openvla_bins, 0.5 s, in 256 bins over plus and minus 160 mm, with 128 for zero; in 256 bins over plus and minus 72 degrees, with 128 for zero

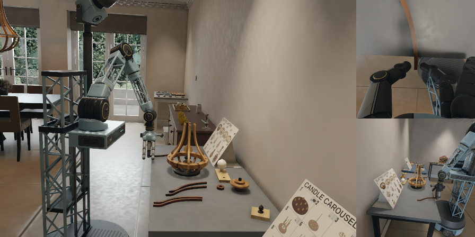R -210 253 2003, -6 98 19, 8 20 -98, 21, tips 0 -24 176, 30 123 159, 0 21 178, -30 125 157. Base. Camera 674, 5 -98 -20

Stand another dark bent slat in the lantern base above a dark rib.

127 134 130 128 128 128 34 128 128 128 128 128 128 128 127 128 128 128 128 128 128 128
